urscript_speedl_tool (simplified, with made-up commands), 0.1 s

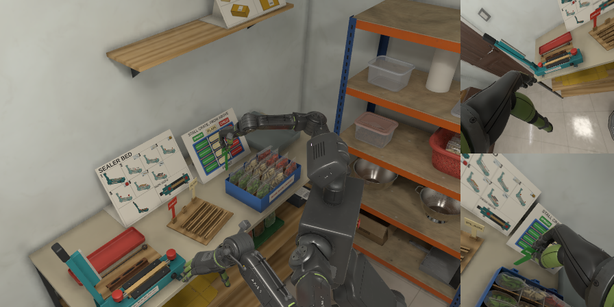R -60 1109 1525, -10 99 9, -74 -13 65, 0, tips 15 42 124, 24 53 126, 5 53 125, -9 38 59, -21 40 53. L -100 1016 749, 0 100 0, 93 0 -37, 96, tips 15 12 123, 21 -106 124, 4 -106 125, -13 -107 122, -28 -104 102. Base. Camera 1361, -2 60 80, 100 4 0

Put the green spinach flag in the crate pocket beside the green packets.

right: speedl(in_tool([-0.085, -0.007, 0.025, 0.00, 0.00, 0.00]), a=5)
right: rq_move(255)
right: set_thumb([0.000, 0.000, 0.000])
right: set_index([0.000, 0.000, 0.000])
right: set_middle([0.000, 0.000, 0.000])
right: set_ring([0.000, 0.000, 0.000])
right: set_little([0.000, 0.000, 0.000])
left: speedl(in_tool([0.000, 0.000, 0.000, 0.00, 0.00, 0.00]), a=5)
left: rq_move(0)
left: set_thumb([0.000, 0.000, 0.000])
left: set_index([0.000, 0.000, 0.000])
left: set_middle([0.000, 0.000, 0.000])
left: set_ring([0.000, 0.000, 0.000])
left: set_little([0.000, 0.000, 0.000])
set_base([0.000, 0.000, 0.00])
